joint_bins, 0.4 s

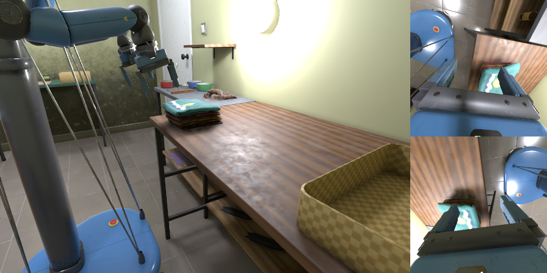R joints -20 -30 129 -6 -84 -69, 303 -156 192, 28 0 -96, -96 1 -28, 94. L joints -22 -29 128 -5 -85 -69, 304 147 192, 27 -1 -96, 96 -1 27, 94. Torso joints 842. Base. Camera 43 -942 324, 44 82 -35, 88 -48 -2

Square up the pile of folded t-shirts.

done
